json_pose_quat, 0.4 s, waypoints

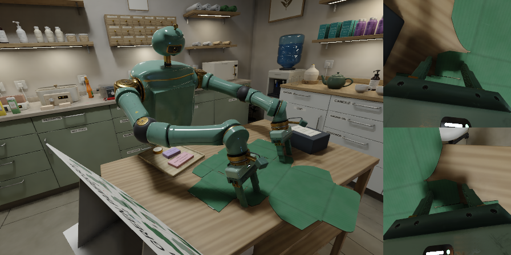R 716 -170 16, 32 5 -95, 1 -100 -5, 70. L 710 140 17, 32 -5 -95, 0 -100 5, 70. Camera 922 -598 444, -68 63 -38, 70 72 -5
{"right": {"position": [0.716, -0.170, 0.016], "rotation": [0.024, -0.987, -0.002, -0.161], "gripper": 0.070}, "left": {"position": [0.710, 0.140, 0.017], "rotation": [0.025, 0.987, 0.006, 0.160], "gripper": 0.070}}

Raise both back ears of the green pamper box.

{"right": {"position": [0.716, -0.157, 0.013], "rotation": [0.028, -0.987, 0.000, -0.157]}, "left": {"position": [0.710, 0.127, 0.016], "rotation": [0.029, 0.987, 0.008, 0.158]}}
